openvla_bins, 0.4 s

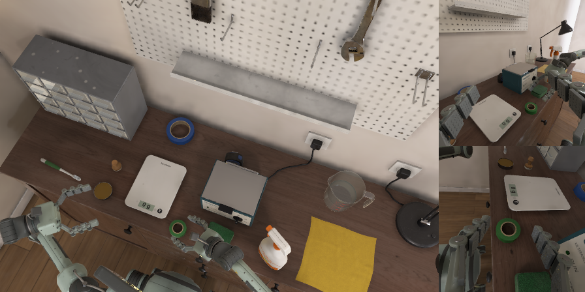R -121 287 1358, -64 -19 75, 60 -72 33, 78. L -379 174 1196, 93 -29 21, 36 74 -57, 116. Camera 1442, 0 -42 -91

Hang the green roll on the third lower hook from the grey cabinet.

126 128 132 128 128 128 171 128 128 128 128 128 128 255
